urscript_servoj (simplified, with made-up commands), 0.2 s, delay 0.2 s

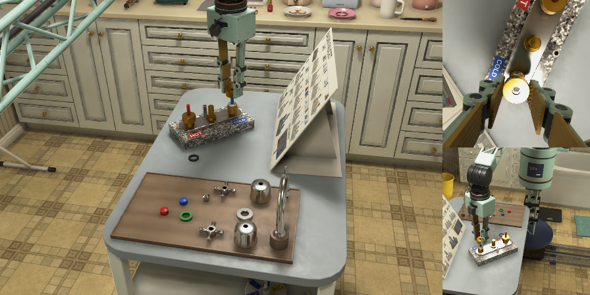R joints 10 71 45 0 65 -158, 1085 -190 133, 0 0 -100, 53 85 0, 38. Torso joints 290. Base. Camera -140 -466 765, 80 21 -56, 23 -97 -3
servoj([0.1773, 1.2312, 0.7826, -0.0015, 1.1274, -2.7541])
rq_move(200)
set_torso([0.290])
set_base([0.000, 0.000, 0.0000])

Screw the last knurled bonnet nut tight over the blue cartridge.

servoj([0.1767, 1.2396, 0.7866, -0.0017, 1.1146, -2.7531])
rq_move(253)
set_base([0.000, 0.000, -0.0001])
